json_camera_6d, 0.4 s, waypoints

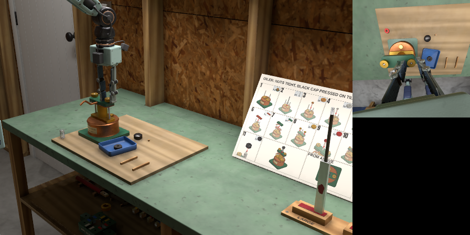R -245 -77 1522, -1 93 36, 85 19 -49, 34. Base. Camera 650, 0 -93 -36
{"arm": {"position": [-0.245, -0.077, 1.522], "rotation": [0.530, -0.298, 0.794, 0.848, 0.194, -0.494], "gripper": 0.034}, "base": [0.000, 0.000, 0.000]}

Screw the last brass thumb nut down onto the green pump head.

{"arm": {"position": [-0.245, -0.098, 1.513], "rotation": [-0.131, -0.357, 0.925, 0.991, -0.035, 0.127], "gripper": 0.034}, "base": [0.000, 0.000, 0.000]}
